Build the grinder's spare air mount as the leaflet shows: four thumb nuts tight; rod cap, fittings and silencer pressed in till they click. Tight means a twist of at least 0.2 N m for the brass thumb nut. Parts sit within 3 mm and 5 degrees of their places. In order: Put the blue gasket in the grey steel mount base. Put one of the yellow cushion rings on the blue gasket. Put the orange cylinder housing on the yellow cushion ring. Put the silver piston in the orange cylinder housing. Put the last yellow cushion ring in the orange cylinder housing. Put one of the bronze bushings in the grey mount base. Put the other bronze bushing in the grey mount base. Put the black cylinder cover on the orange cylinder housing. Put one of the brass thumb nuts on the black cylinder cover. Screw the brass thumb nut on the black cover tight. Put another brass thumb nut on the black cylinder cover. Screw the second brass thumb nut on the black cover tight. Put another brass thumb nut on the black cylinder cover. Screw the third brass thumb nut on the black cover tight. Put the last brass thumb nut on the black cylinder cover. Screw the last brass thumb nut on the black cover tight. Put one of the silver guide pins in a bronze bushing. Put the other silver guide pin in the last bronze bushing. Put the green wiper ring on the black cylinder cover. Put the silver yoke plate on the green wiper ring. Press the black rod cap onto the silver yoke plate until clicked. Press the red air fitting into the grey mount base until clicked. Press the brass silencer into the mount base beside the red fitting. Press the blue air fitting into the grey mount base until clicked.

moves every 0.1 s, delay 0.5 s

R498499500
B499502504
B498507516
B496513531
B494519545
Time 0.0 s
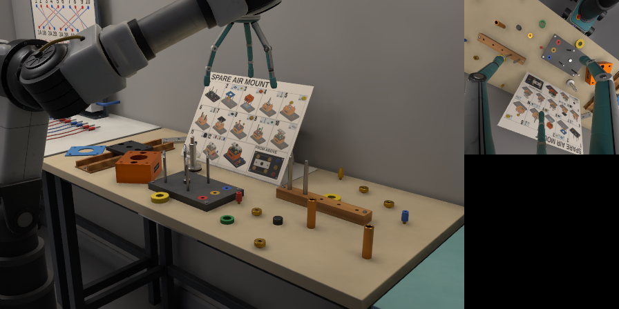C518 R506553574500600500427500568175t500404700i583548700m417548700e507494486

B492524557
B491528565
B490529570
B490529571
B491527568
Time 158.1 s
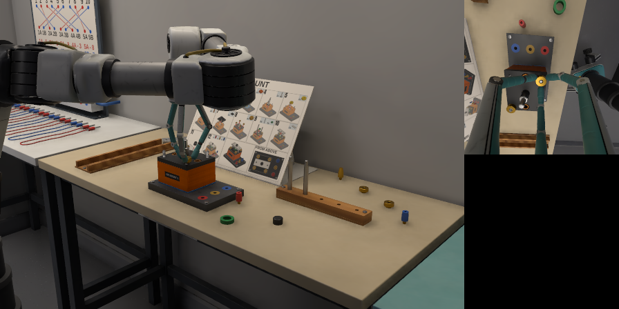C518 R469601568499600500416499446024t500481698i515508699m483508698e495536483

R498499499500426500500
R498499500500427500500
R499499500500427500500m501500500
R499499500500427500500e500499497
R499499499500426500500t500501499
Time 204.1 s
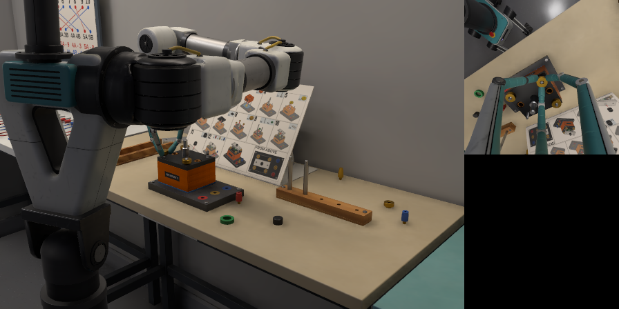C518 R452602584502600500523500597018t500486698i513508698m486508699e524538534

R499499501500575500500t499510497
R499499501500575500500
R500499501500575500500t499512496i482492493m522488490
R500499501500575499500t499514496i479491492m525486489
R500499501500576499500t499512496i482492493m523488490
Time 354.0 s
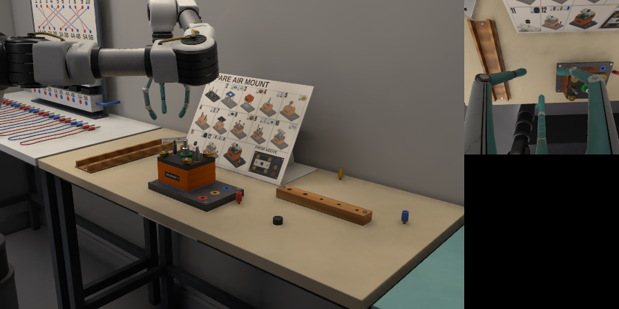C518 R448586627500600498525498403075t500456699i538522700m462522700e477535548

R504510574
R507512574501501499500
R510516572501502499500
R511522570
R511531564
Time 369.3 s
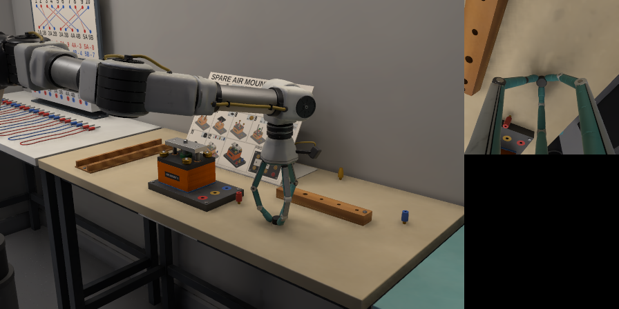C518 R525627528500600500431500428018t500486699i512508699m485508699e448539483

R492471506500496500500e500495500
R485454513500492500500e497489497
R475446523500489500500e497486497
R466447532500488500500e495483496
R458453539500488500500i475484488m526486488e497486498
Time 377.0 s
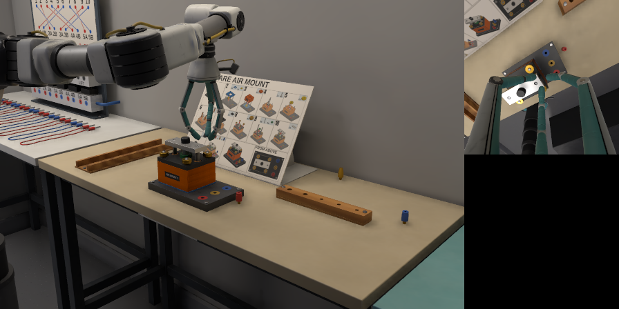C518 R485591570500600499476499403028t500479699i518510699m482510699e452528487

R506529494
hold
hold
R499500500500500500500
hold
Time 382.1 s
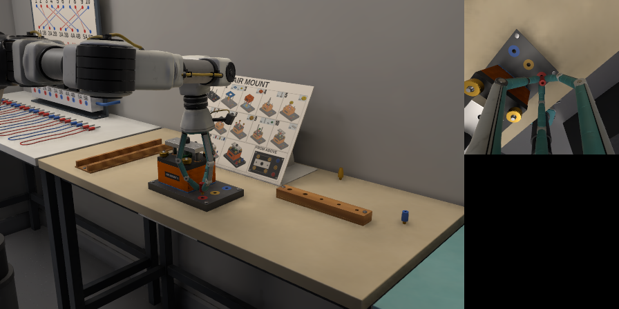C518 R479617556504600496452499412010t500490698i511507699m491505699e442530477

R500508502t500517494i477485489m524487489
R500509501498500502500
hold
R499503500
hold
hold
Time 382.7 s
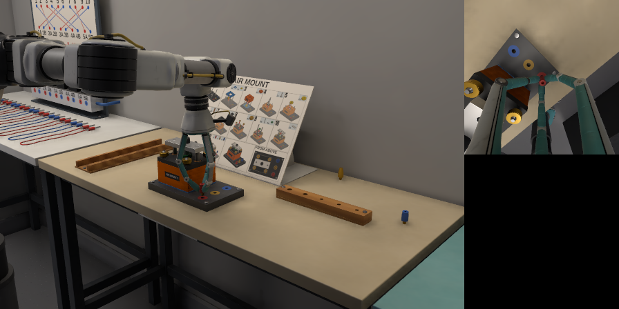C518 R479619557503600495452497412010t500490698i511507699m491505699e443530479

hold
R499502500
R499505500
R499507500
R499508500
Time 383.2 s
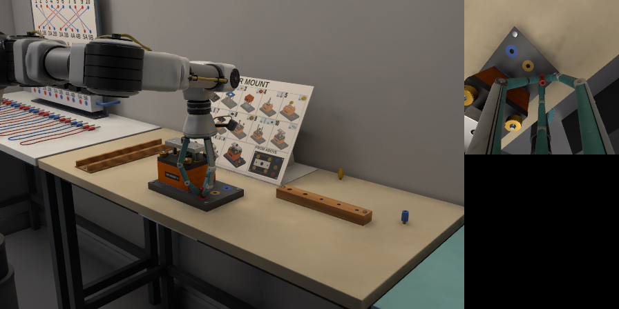C518 R479621556501600494452495412010t500489699i511507699m491506699e444530480

R499510500
R499512500
R500512500t500517493i477486489m522486489
R500512500e502507501
hold
R500510500
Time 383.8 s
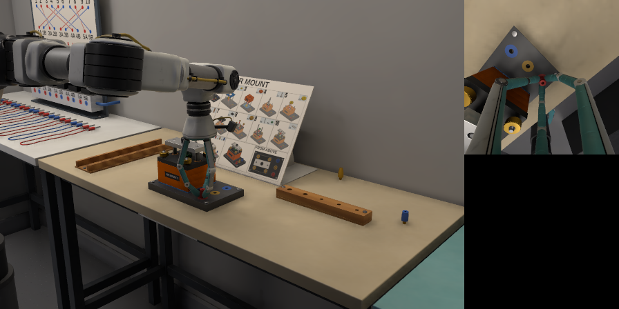C518 R479622557502600494452496412010t500490698i512507699m492506699e445530480

R500502500
R499494500
R499493500
R499494500
hold
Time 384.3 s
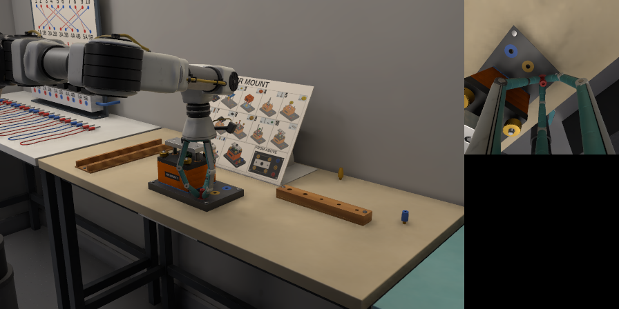C518 R479623557502600494452496412010t500491697i512508698m492506698e445531480

hold
hold
R499497500
R499498500t500513495i483489493m518489492
Rt500504499i494496498m506496498
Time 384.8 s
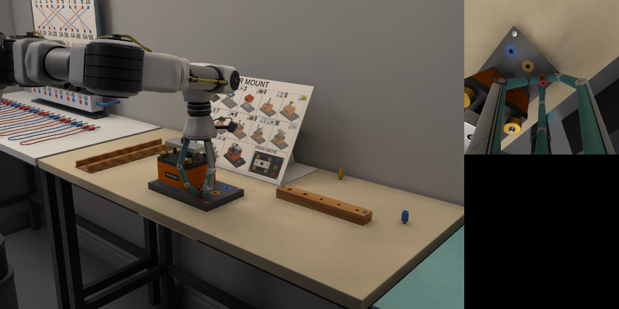C518 R479622556501600494453495412010t500490698i511507698m491506699e445530480

Rt500499500i501500500m499500500
Rt500499500i501501500m499501500
Rt500498500i501501500m499501500
Rt500498500i502501500m499501500
Rt500497500m498501500
Rm498501500
Rt500497501m496501500
Rt500497501i501500500
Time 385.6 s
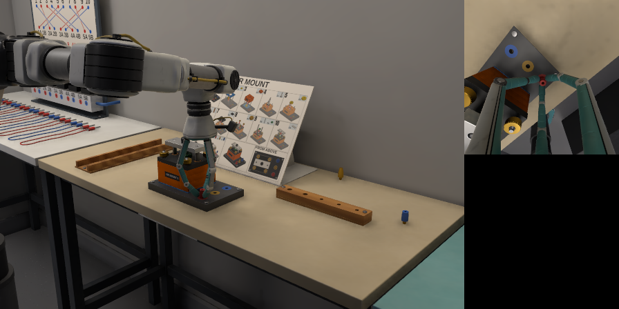C518 R479622556501600494452495412017t500487698i514509699m488508699e444530480

R499496500t500497501m497501500
R499480501e499499499
R499461501t500498500i501500500e496496496
R499446501t500499500e496493497
R498442500e496492497
R498456500e498493499
R499474500
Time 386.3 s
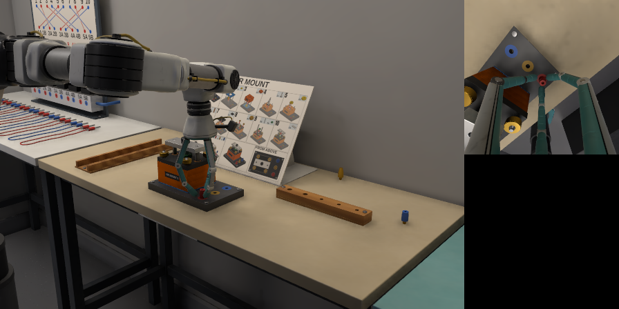C518 R479620556501600494452495412024t500482699i516509699m484510699e444530480

hold
hold
R499498500
hold
hold
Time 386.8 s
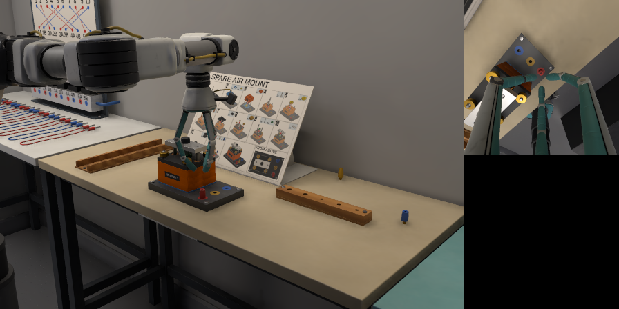C518 R479603556502600494452496412026t500481699i516509699m483510699e442527478

B496495502
B490486506
B482475510
B476465514
B470457517
B466452520
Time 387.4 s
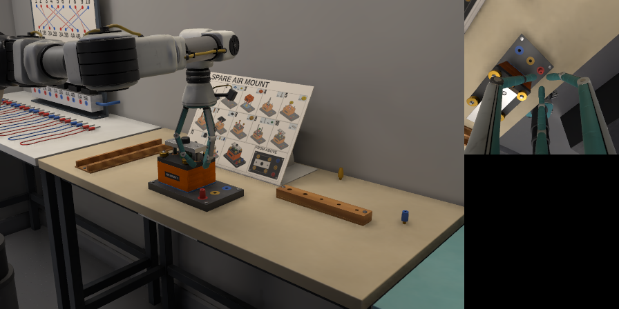C518 R479602556502600494453495412026t500481699i516509699m483510699e443527478

B464449521
B464448522
B464449521
B466453520
B469458518
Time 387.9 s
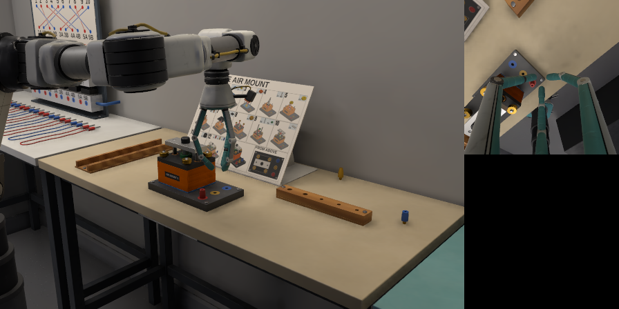C518 R496602548502600494458495410026t500481699i516509699m483510699e464527468

B474465515
B481473511
B488483507
B495493503
hold
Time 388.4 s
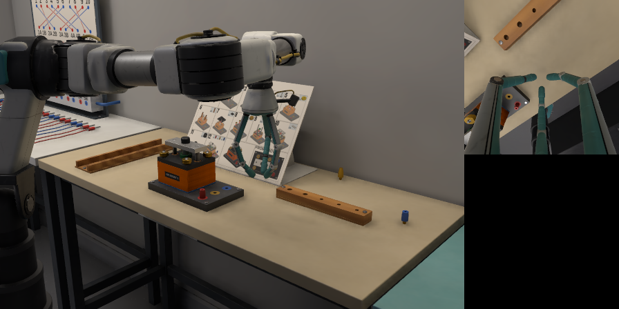C518 R519602538502600494465495407026t500481699i516509699m483510699e493527456

hold
hold
hold
hold
hold
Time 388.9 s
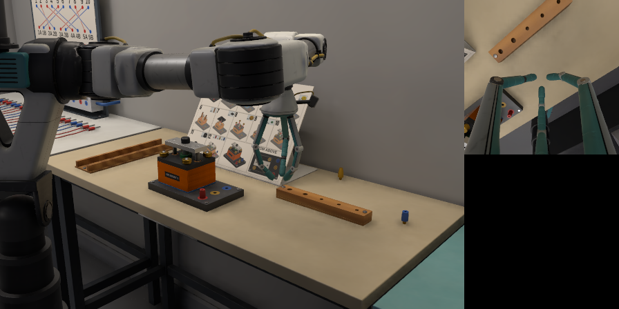C518 R526602535502600494467495406026t500481699i516509699m483510699e502526452

hold
hold
hold
R511494515501511499500
R523490530501521499500t500498500i502501500m498501500
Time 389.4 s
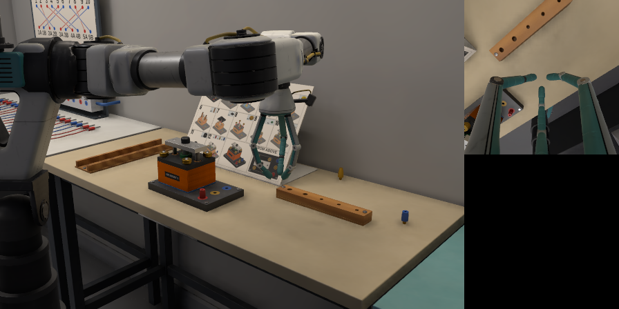C518 R526602535502600494467495406026t500481699i516509699m483510699e502527452

R534490543502528499500
R539495550502530499500e533504549
R540500552502529499500e532507552
R541503552502528499500e530509555
R541505552502528499500e527508556
R541506552502528498500e524510556
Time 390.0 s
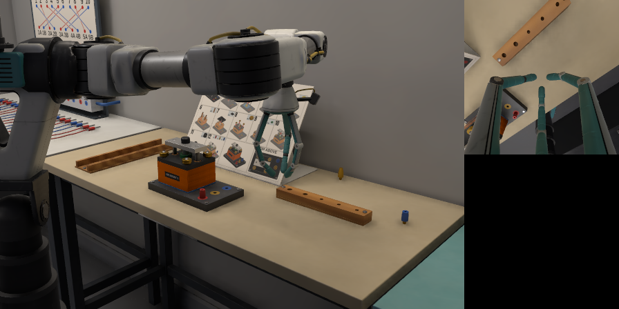C518 R530600540502600495455496411028t500480699i517510699m482510699e507526459

R540507552502527498500
R540507552502527498500
R541508552501527499500
R541508552501527499500
R540509551502528499500
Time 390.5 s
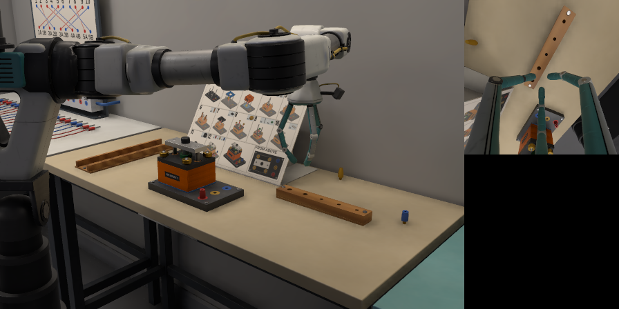C518 R547601560500600496424498435030t500479699i518510699m482511699e519529480

R539511550502529499500
R538517548502530498500
R535521544502529498500
R524520531501522499500
R513514516
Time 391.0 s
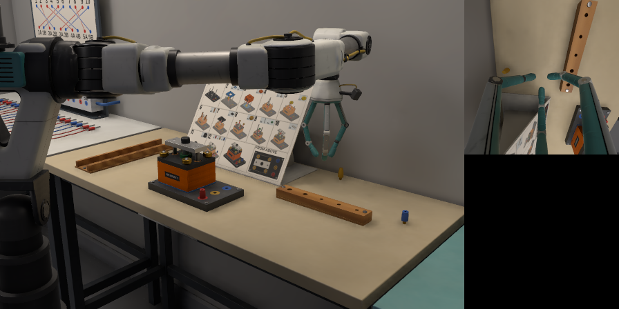C518 R563604582499600497406499467030t500479699i518510699m482511699e525533504

hold
hold
hold
Rt500498500
R499500499500499500500
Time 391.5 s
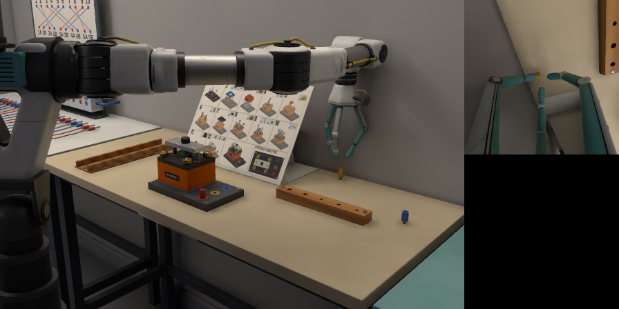C518 R577612599499600499400499503030t500479699i518510699m482511699e525538526

Rt500497501
hold
hold
R499509499
R498519499
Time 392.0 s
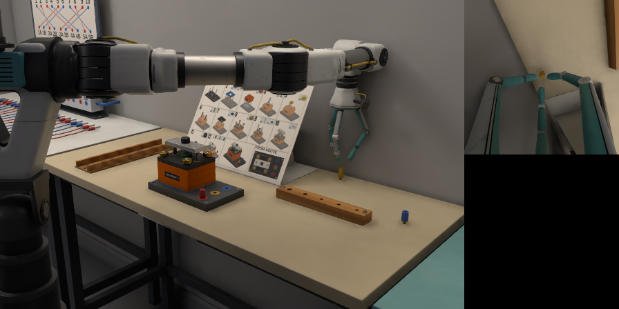C518 R578613600500600500400500507029t500480699i518510699m482511699e525538526

R498528499
R497529499499498502500
R498523498t500500499
R498514499t500504499i499499500m502499500
R498507499t500506500i497498501m504498500
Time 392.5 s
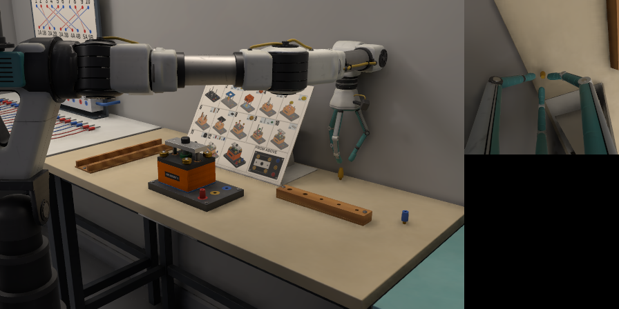C518 R578615600501600500400501507031t500478700i518510699m482511699e525538526

R498503499t500504500m504498500
Rt500504500i496498500m504497500
Rt500505500i495497500m504497500
Ri495497500m504498500
Rt500505500i495498500m504498500
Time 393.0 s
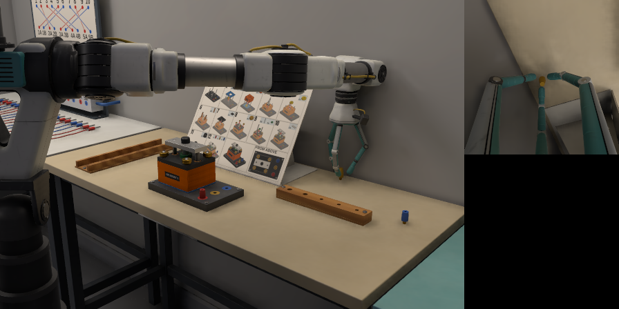C518 R578624600500600500400500506026t500482699i517510699m483510699e525540527

Rt500505500i499500500m501500500
Rt500506498i490495496m509495497
Rt500512495i481489492m518489492
Rt500518492i474484487m526485487
Ri476485488
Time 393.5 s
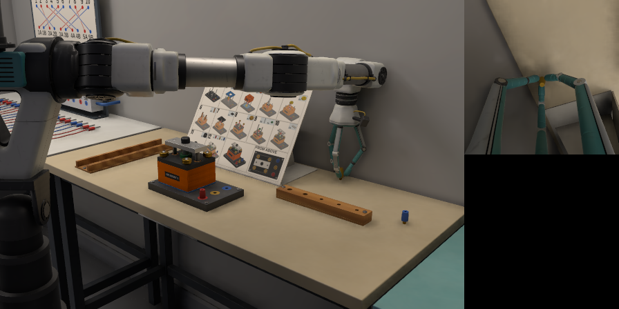C518 R578625600499600499400499506014t500488700i512507700m488507700e525540527

Rt500517493m525487488
Rt500516493
R498497498
hold
hold
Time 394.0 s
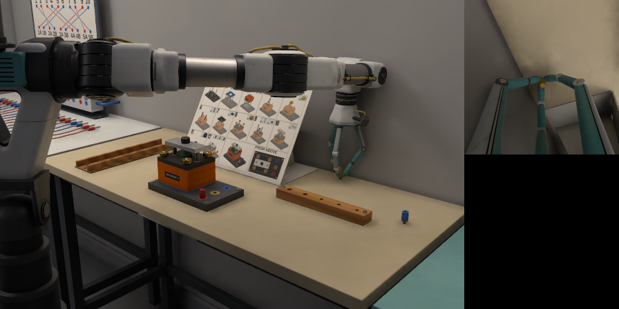C518 R578625600499600499400499506010t500491699i510506699m489506699e525540527

hold
hold
R499495499
R498488498500499499500
R497469498500493499500
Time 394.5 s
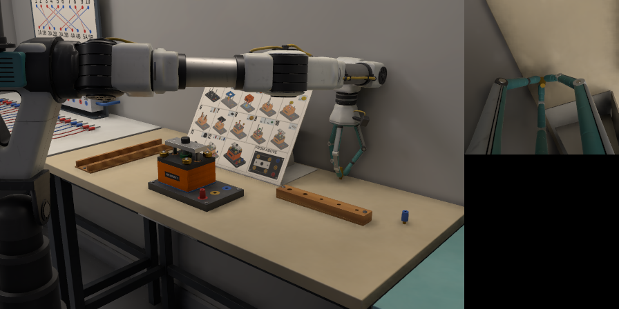C518 R577624599499600499400499506010t500490698i510506699m489506699e525540527

R494450495500485498500t500516494i476486488m525488488
R485441487500477498500
R474444477500472498500
R462460466500472498500
R453477458500473498500e498488439
R446492453500474498500e494489435
R442500452499475499500e490491435
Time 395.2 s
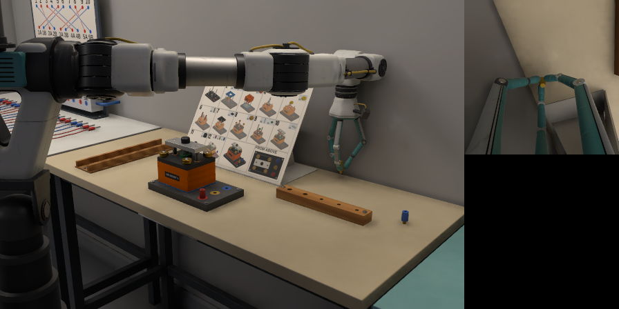C518 R577615599501600500400501496010t500490698i510506699m489506699e525537523

R439504454499476499500e488492441
R436506457499476499500e486493446
R433506462499476499500e486495454
R431506467499476499500
R429506474498476499500i475486488m526489488
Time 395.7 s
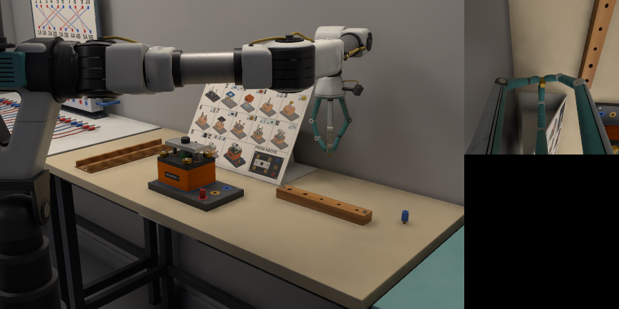C518 R562603585505600501408505460010t500490698i510506699m489506699e524532498

R428506480498476499500
R426506486498476499500e494498487
R426506490498476499500e497499495
R425506494498476499500e502503504
R426507496498476499500e505502512
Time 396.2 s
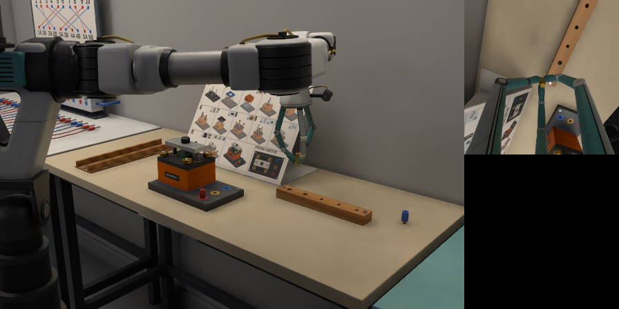C518 R537605570508600502427507432010t500490698i510506699m489506699e518529479

R429514497498475498500e508503520
R437522497498476498500
R455523498498482499500
R474518499499489500500
R489512499
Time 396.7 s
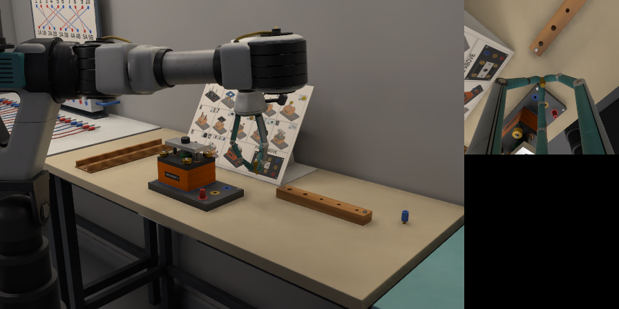C518 R508608565511599502453507412010t500491698i511506699m490506699e518528477

R496507499
R498504499
hold
R499501499t500515494i475487488
hold
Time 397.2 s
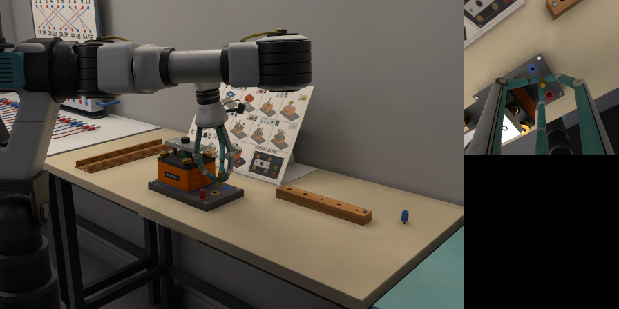C518 R489616565512599503477505403010t500491698i511506699m490506699e521529485

hold
hold
hold
hold
hold
